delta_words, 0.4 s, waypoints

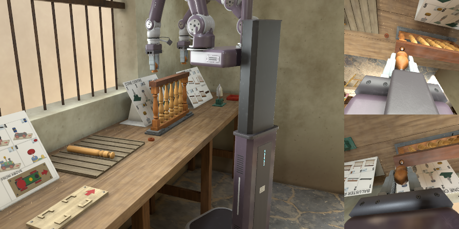R 76 180 2053, -1 100 0, -44 -1 -90, 33. L -97 185 1679, 1 100 0, 43 -1 90, 33. Base. Camera 1378, 0 26 97, 100 1 0

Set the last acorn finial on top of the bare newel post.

R right 1 down 4 near 1 tipaway 0 close 10 L right 1 down 3 close 9 B500500500
